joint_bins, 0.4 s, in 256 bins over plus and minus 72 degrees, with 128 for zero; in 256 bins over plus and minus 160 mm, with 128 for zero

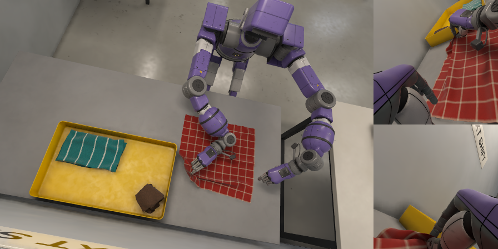R joints 116 8 -107 63 6 -94 111, 747 -122 856, 59 -49 -64, 50 -41 76, 0, tips 16 38 123, 17 53 124, 7 45 63, -10 43 56. L joints 124 40 -88 55 120 -57 -48, 700 209 880, 9 -11 -99, -59 80 -14, 25, tips 15 -19 125, 15 -75 125, 7 -44 75, -10 -40 66. Torso joints 291. Base. Camera 939 -240 1882, -38 4 -93, -20 97 12

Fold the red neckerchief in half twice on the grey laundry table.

132 129 131 134 129 124 124 0 128 128 128 128 128 128 128 128 128 128 128 128 128 128 128 128 128 128 128 66 128 128 128 128 128 128 128 128 128 128 128 128 128 128 128 128
